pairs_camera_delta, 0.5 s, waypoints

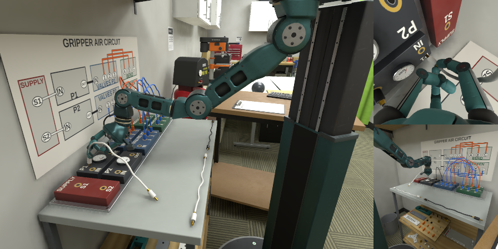R -343 111 800, -70 70 -16, -52 -65 -55, 17, tips 0 29 105, 9 5 150, -10 5 150. Base. Camera 1350, 0 -93 -36

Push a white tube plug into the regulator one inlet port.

position x=+3 y=+5 z=+2 rotation rx=+0.4 ry=+5.1 rz=-5.3 grip=-15 thumb thumb_x=+0 thumb_y=+0 thumb_z=+0 index index_x=-11 index_y=-6 index_z=-7 middle middle_x=+11 middle_y=-6 middle_z=-7 | base forward=+0 left=+0 turn_left=+0.0
